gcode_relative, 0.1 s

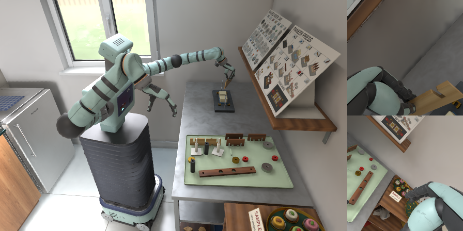R 456 -327 436, 0 0 -100, 100 0 0, 81, tips 13 -10 103, 18 89 104, 3 90 105. L 656 483 213, 0 -1 -100, -99 -15 0, 0, tips 10 -29 104, 20 -40 105, 7 -44 105. Base. Camera 706 -945 874, -26 78 -57, 96 29 -4

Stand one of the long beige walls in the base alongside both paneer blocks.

T2 G91 G1 X2.0 Y7.8 Z-17.1 A0.0 B0.1 C0.8 S0.0
